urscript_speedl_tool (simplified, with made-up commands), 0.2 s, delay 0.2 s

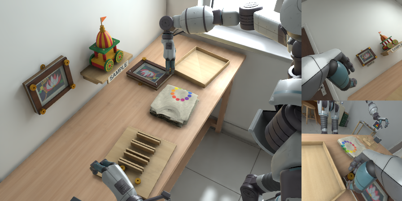R 99 1057 1326, 1 100 0, -8 0 -100, 36, tips 21 30 153, 34 86 155, 9 86 155. L -171 865 517, -56 64 53, 46 77 -44, 24, tips 21 -35 153, 30 -80 155, 6 -80 155. Base. Camera 1112, -1 71 71, 100 1 0

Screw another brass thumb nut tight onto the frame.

right: speedl(in_tool([0.000, 0.000, 0.000, 0.00, 0.00, 0.04]), a=5)
right: rq_move(220)
right: set_thumb([-0.002, 0.027, 0.000])
right: set_index([0.000, -0.015, -0.005])
right: set_middle([0.000, -0.004, 0.000])
left: speedl(in_tool([0.000, 0.000, 0.000, 0.00, 0.00, 0.00]), a=5)
left: rq_move(203)
left: set_thumb([0.000, 0.000, 0.000])
left: set_index([0.000, 0.000, 0.000])
left: set_middle([0.000, 0.000, 0.000])
set_base([0.000, 0.000, 0.00])
